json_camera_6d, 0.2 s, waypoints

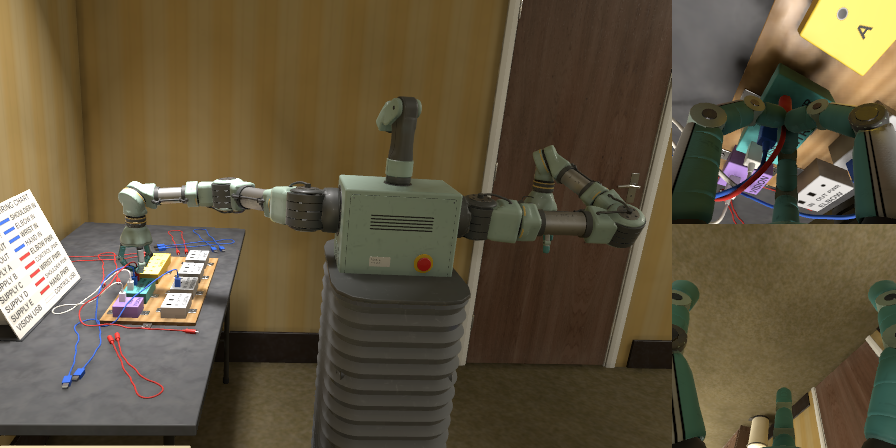R 590 47 1610, -7 96 27, -8 -28 96, 142, tips 0 -82 147, 71 41 147, -71 41 147. L -617 147 1670, -8 96 27, 43 -21 88, 2, tips 0 9 130, 8 -2 134, -9 -1 134. Base. Camera 719, 7 -96 -27
{"right": {"position": [0.590, 0.047, 1.610], "rotation": [-0.994, -0.045, -0.101, -0.085, -0.277, 0.957], "gripper": 0.142, "thumb": [0.000, -0.082, 0.147], "index": [0.071, 0.041, 0.147], "middle": [-0.071, 0.041, 0.147]}, "left": {"position": [-0.617, 0.147, 1.670], "rotation": [-0.899, -0.188, 0.396, 0.431, -0.211, 0.877], "gripper": 0.002, "thumb": [0.000, 0.009, 0.130], "index": [0.008, -0.002, 0.134], "middle": [-0.009, -0.001, 0.134]}, "base": [0.000, 0.000, 0.000]}

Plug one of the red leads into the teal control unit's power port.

{"right": {"position": [0.589, 0.047, 1.610], "rotation": [-0.994, -0.044, -0.101, -0.085, -0.277, 0.957], "gripper": 0.142, "thumb": [0.000, -0.082, 0.147], "index": [0.071, 0.041, 0.147], "middle": [-0.071, 0.041, 0.147]}, "left": {"position": [-0.616, 0.159, 1.675], "rotation": [-0.901, -0.181, 0.394, 0.427, -0.218, 0.878], "gripper": 0.000, "thumb": [0.000, 0.003, 0.127], "index": [-0.011, 0.006, 0.119], "middle": [0.010, 0.006, 0.119]}, "base": [0.000, 0.000, 0.000]}
